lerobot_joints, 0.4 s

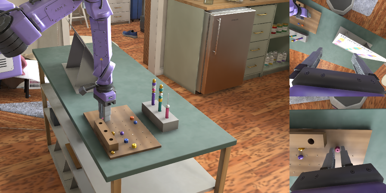R joints 126 10 6 116 -48 -16 54, 436 -240 29, 0 0 -100, 6 100 0, 22. L joints 148 -1 36 73 9 -95 63, 563 43 402, 0 0 -100, 0 100 0, 94. Torso joints 802. Base. Camera -214 -1241 721, 58 68 -45, 77 -64 4
{"right_j1.pos": 126.1, "right_j2.pos": 10.2, "right_j3.pos": 6.2, "right_j4.pos": 116.2, "right_j5.pos": -48.0, "right_j6.pos": -16.0, "right_j7.pos": 53.8, "right_grip.pos": 23, "left_j1.pos": 147.5, "left_j2.pos": -0.8, "left_j3.pos": 35.7, "left_j4.pos": 72.5, "left_j5.pos": 9.4, "left_j6.pos": -94.6, "left_j7.pos": 63.1, "left_grip.pos": 100, "t1.pos": 802.1, "forward.pos": 0.0, "left.pos": 0.0, "turn_left.pos": 0.0}

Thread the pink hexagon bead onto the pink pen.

{"right_j1.pos": 125.4, "right_j2.pos": 9.8, "right_j3.pos": 5.9, "right_j4.pos": 115.8, "right_j5.pos": -48.2, "right_j6.pos": -15.3, "right_j7.pos": 53.7, "right_grip.pos": 23, "left_j1.pos": 147.5, "left_j2.pos": -0.8, "left_j3.pos": 35.7, "left_j4.pos": 72.5, "left_j5.pos": 9.4, "left_j6.pos": -94.7, "left_j7.pos": 63.1, "left_grip.pos": 100, "t1.pos": 802.1, "forward.pos": 0.0, "left.pos": 0.1, "turn_left.pos": 0.0}
